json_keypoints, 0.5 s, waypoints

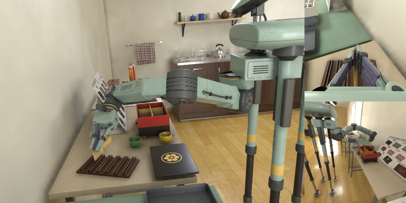R 769 201 903, 19 80 -58, 97 -23 -1, 3. Base. Camera 506 981 1290, 6 -96 -28, -100 -5 -7
{"arm": {"points": [747.2, 105.7, 971.7, 758.2, 204.0, 902.7, 780.7, 198.6, 902.5]}, "base": [0.0, 0.0, 0.000]}

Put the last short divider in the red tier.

{"arm": {"points": [682.2, 29.6, 1031.6, 726.7, 116.4, 961.1, 743.4, 105.3, 960.8]}, "base": [-0.1, -0.1, 0.000]}
